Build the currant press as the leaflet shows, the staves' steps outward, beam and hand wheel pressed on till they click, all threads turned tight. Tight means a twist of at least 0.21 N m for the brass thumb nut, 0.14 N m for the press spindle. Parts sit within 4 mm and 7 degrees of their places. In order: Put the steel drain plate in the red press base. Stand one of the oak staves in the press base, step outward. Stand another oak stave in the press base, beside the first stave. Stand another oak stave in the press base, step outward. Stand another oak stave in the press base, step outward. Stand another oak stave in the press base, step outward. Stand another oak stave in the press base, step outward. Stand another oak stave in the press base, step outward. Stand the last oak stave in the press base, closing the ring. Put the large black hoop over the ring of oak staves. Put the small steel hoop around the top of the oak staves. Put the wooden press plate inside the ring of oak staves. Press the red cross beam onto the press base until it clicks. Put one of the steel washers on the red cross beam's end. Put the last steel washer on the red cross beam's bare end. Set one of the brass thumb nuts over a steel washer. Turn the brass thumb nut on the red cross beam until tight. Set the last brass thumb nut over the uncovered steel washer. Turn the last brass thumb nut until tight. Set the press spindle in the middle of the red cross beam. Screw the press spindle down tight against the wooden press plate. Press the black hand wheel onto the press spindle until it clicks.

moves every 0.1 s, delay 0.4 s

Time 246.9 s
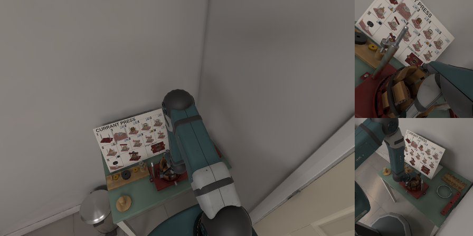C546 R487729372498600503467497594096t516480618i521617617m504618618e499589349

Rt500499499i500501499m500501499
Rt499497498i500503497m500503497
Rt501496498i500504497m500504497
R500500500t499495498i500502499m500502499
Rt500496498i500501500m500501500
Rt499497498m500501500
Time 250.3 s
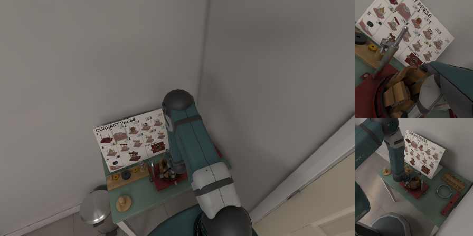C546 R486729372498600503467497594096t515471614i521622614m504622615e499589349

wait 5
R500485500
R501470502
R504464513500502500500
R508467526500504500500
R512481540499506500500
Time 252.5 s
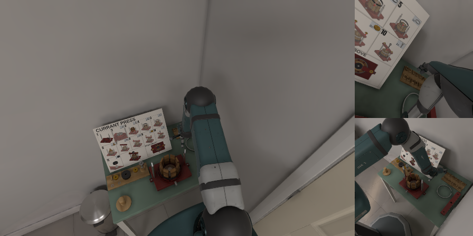C546 R506723420499600502489498599096t515471614i521622614m504622615e516590354

R524522499500504500500
R512513499
hold
hold
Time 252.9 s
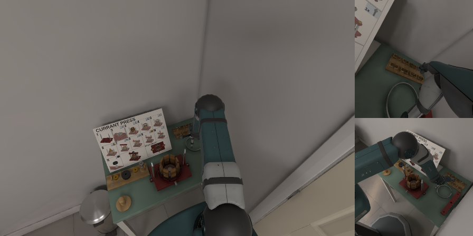C546 R523733426500600502501498600096t515471614i521622614m504622615e526600357

R501500499
hold
R500500500500500500500
R500500500
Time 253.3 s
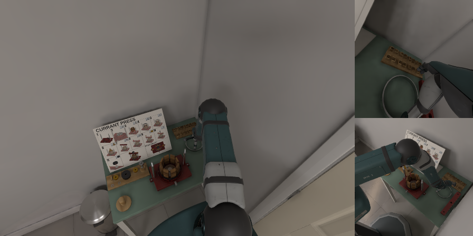C546 R528737425500600502503498600096t515471614i521622614m504622615e529606358

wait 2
R500510500
R499520500
R499524500
R499522500
R500518500
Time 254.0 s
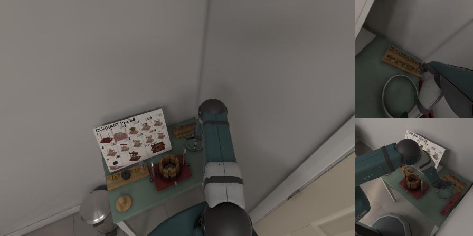C546 R528738425500600502503498600096t515471614i521622614m504622615e529606358

R500513500
R500507500
hold
hold
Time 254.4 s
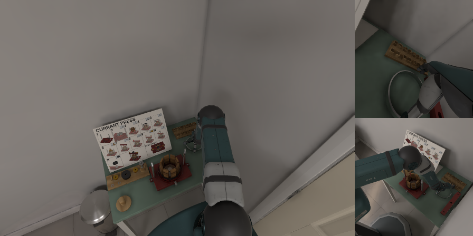C546 R528747425500600502503498600096t515471614i521622614m504622615e529614359

Rt500504502i500493504m500494504
Rt500511506m500490507
Ri500494504m500495504
Ri500496503m500495503
Rt500500501i500497503m500497502
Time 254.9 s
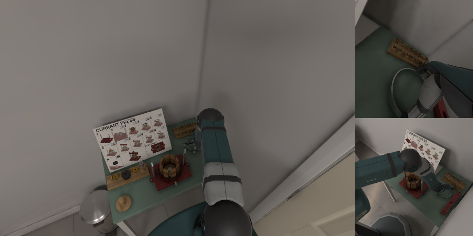C546 R528750425500600502503498600096t515471614i521622614m504622615e529618359

Rt500495497i500498501m500498501
Rt500502500i500494502m500497501
Rt500510503i500490503m500495501
Rt500513504i500490503m500494501
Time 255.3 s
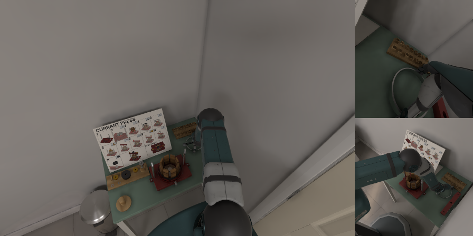C546 R528750425500600502503498600096t515481619i521615619m504615620e529618359

Rt500513504i500488504m500492502
Rt500514504i500488504
Rt500515504i499487504m500492502
Rm500492502
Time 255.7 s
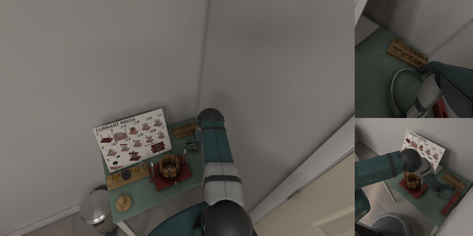C546 R528750425500600502503498600096t515480619i521611620m504611622e529618359

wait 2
R500486500
R500471500t498513503i499485505
R497457500
R492451498500498500500
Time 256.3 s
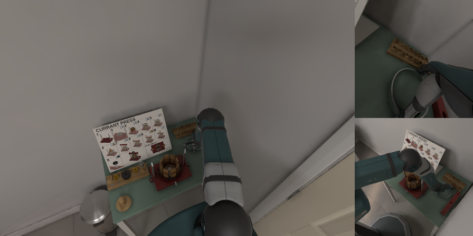C546 R528750425500600502503498600096t516483620i521611621m504610623e529618359

R482452495500496500500
R471458492500494500500
R461470489500493500500
R454480487500491500500
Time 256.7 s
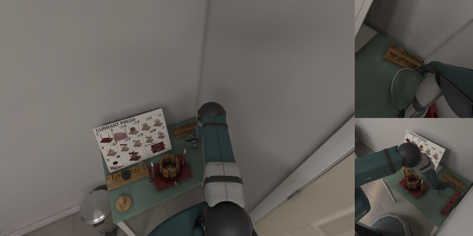C546 R527740425500600502503498600096t516483620i521611621m504610623e529607358

R450487484499490500500
R450489480499490500500
R454490472500491500500t498512503m501491502
R460489465500491500500
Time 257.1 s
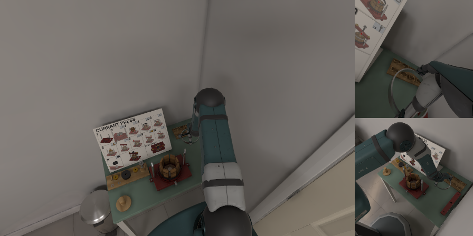C546 R516722422500600503495497600096t516483620i521611621m504610623e523591355

R470490458500492500500
R478490453500494500500
R487490449499495501500
R493491447499496500500
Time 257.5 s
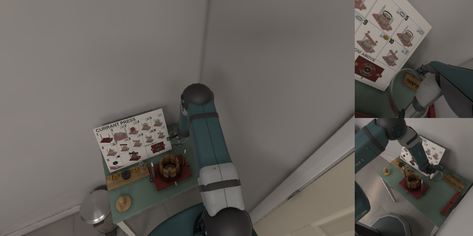C546 R497717414500600503481497598096t516483620i521611621m504610623e512584351

R497493447499496500500
R498495450500496500500
R498502463500497500500
R498508476499498500500
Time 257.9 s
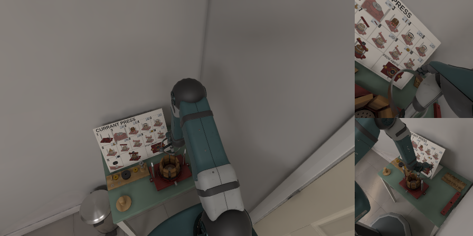C546 R488713395500600503472497596096t515482620i521611621m504610624e506576345

R499511489499499500500
R500509496
R500505500
hold
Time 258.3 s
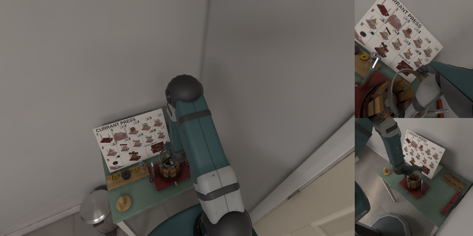C546 R487711375499600503467497594096t515482620i521611621m504610624e502572342

hold
hold
hold
hold
